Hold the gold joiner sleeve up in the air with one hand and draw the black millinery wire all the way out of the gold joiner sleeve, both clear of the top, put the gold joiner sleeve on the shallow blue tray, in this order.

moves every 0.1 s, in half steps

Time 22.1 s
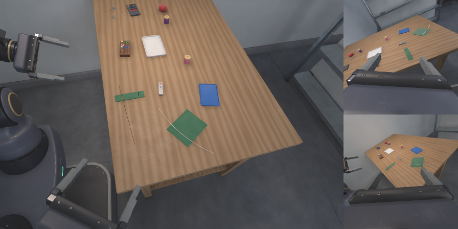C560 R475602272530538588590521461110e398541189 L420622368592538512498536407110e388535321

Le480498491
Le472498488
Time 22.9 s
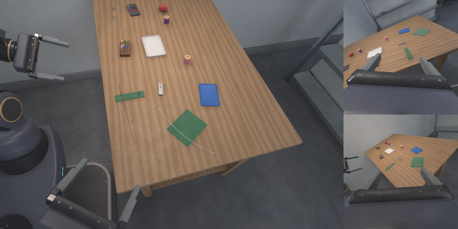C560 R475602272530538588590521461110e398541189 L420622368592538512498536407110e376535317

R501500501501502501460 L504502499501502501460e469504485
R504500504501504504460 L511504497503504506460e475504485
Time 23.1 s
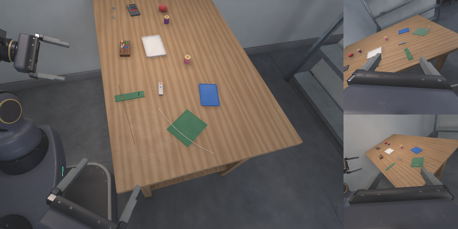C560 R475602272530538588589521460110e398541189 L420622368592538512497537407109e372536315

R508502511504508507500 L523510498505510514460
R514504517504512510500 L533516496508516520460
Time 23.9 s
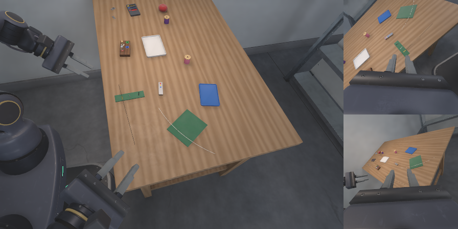C560 R483605282542538583571543444034e406540192 L438632366571570496457540419024e368536318

R521508524508520517500 L545532495511524531500
R521508524507520516500 L544532497512524530500
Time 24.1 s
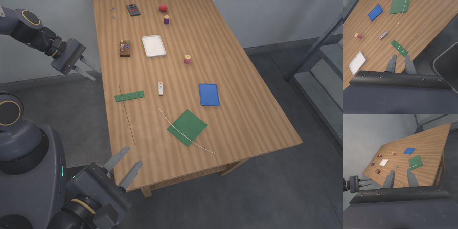C560 R485606284546538580564548441034e409540194 L443636365563578493445537425024e370536323

R521508524507518516500 L541534497512522530500
R521508524507520516500 L541536497512522530500
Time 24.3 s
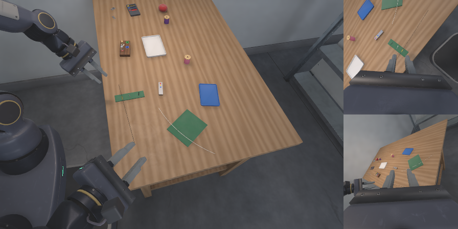C560 R488607287549539578557553438034e412540196 L447639365553585492435534431024e372537330

R521508524507520516500 L538538496511522531500
R518508524507520516500 L534540498511522531500
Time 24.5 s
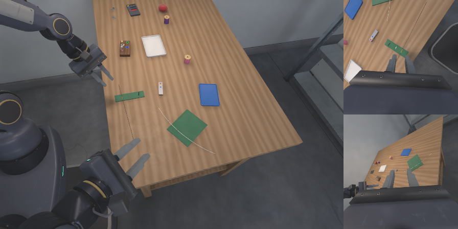C560 R490608289552540575550558435034e415540198 L451643365542590491427528438024e375538338

R519508523508520517500 L531542498511524531500
R519508523508520517500 L530544499512524530500
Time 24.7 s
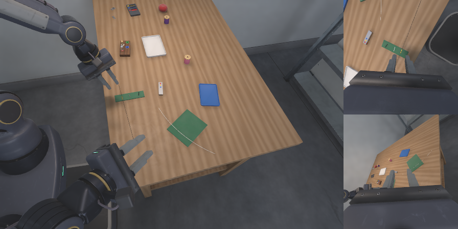C560 R492609292554541573541563434034e417540201 L455648364531594491419522446024e378541349

R519508523508520517500 L524548502514522531500
R519506523508520517500 L518552502514522531500
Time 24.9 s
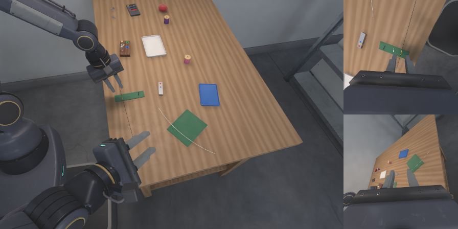C560 R494611295557543570532567433034e418539205 L457653365520598493413515454024e383546360

R518506522508518514500e500492552 L511550503514520529500
R517506520507516513500e496492554 L506546500512520527500
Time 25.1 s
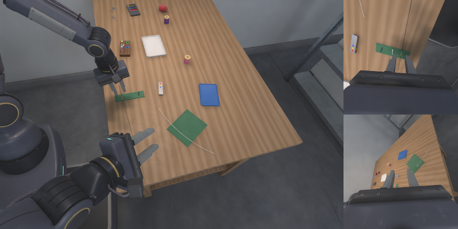C560 R496611297559544568524570433034e419538210 L459659365509600497408507461024e390551368

R511504514504512510500e496496542 L500536500510516521500
R510502507504510507500e497498528 L500524500507510513500
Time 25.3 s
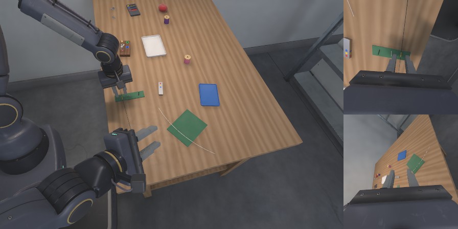C560 R498612299560546566519572433034e418538215 L459663365502600499406501466024e396555371

R503500503e498498518 L497512500504506507500
R500500500501502501500
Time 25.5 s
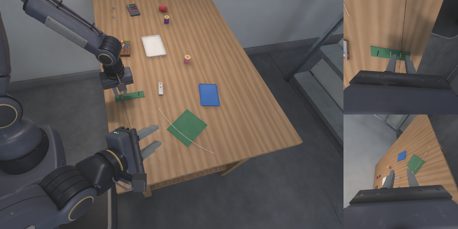C560 R498612299561545565518572433034e418538217 L459664365500600500405500468024e398556372

hold
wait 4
R497496497 L497498497
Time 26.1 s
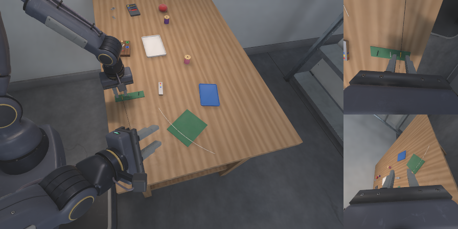C560 R498612299561546565517572433034e418537217 L459664365500600500405500468024e398556373

hold
hold
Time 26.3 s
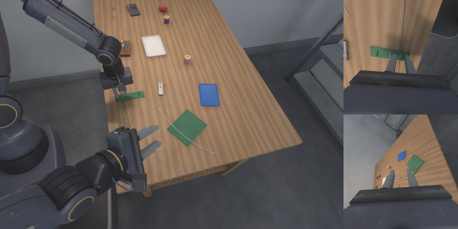C560 R498612299561546565517572433034e418537217 L459664365500600500405500468024e398556372

hold
L499498499500500500487
L499500499
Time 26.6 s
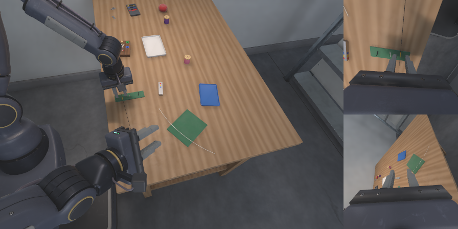C560 R498612299561546565517572433034e418537217 L459664365500600500405500468024e398556372

L500506497
L500510497
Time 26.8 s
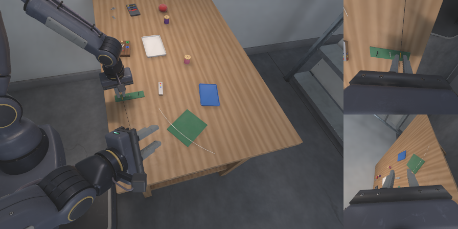C560 R498612299561546565517572433034e418537217 L459664365500600500405500468011e398556373

L500510497
L500510500
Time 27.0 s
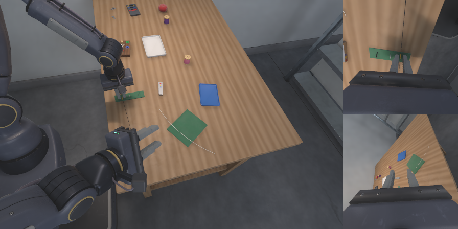C560 R498612299561546565517572433034e418537217 L459666365500600500405500468011e399557373

L500510500
L499508499
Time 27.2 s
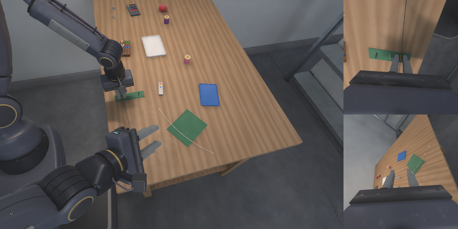C560 R498612299561546565517572433034e418537217 L459667365500600500405500468011e400558374

L499506499
L499506499
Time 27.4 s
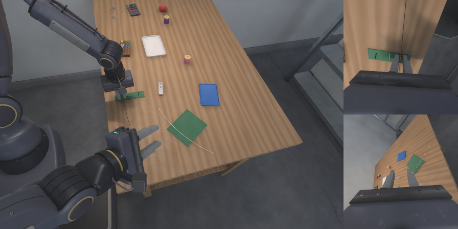C560 R498612299561546565517572433034e418537217 L459668365500600500405500468011e400558374

L499506499
L499504499
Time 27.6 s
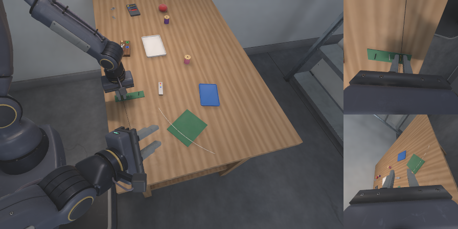C560 R498612299561546565517572433034e418537217 L459669365500600500405500468011e401558374

L499504499
L499506499
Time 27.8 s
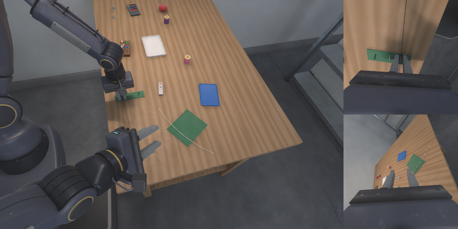C560 R498612299561546565517572433034e418537217 L459669365500600500405500468011e401559375

L499506499
L499498499
